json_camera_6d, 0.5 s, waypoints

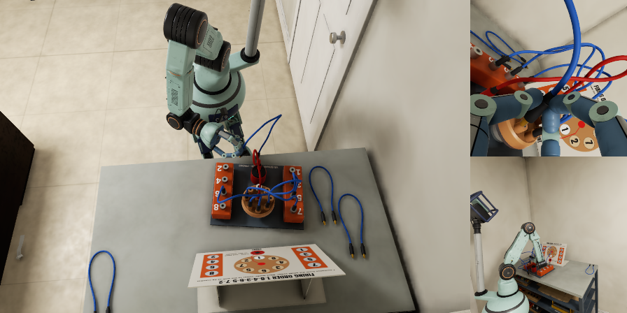R 19 -22 1164, 86 48 -20, -43 46 -78, 5, tips 0 -15 144, 4 6 143, -6 6 142. Base. Camera 1213, 0 -49 -87
{"arm": {"position": [0.019, -0.022, 1.164], "rotation": [0.282, -0.749, -0.599, -0.434, 0.457, -0.776], "gripper": 0.005, "thumb": [0.000, -0.015, 0.144], "index": [0.004, 0.006, 0.143], "middle": [-0.006, 0.006, 0.142]}, "base": [0.000, 0.000, 0.000]}

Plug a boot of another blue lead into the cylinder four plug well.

{"arm": {"position": [-0.016, 0.025, 1.204], "rotation": [0.100, -0.628, -0.772, -0.685, 0.519, -0.511], "gripper": 0.019, "thumb": [0.000, 0.009, 0.129], "index": [-0.021, -0.013, 0.119], "middle": [0.017, -0.010, 0.122]}, "base": [0.000, 0.000, 0.000]}
